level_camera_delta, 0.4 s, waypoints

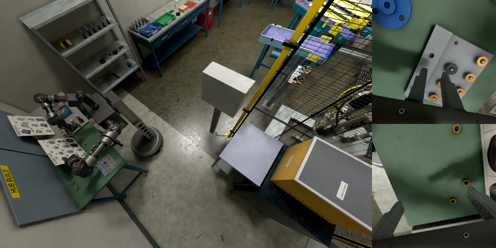R -1383 1269 554, 0 100 0, -65 0 -76, 110. L -1057 1293 170, 0 100 0, 46 0 89, 24. Base. Camera 2245, -8 90 43, 100 9 0

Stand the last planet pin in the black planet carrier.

R500500500 L558516434500466499500 B500500500
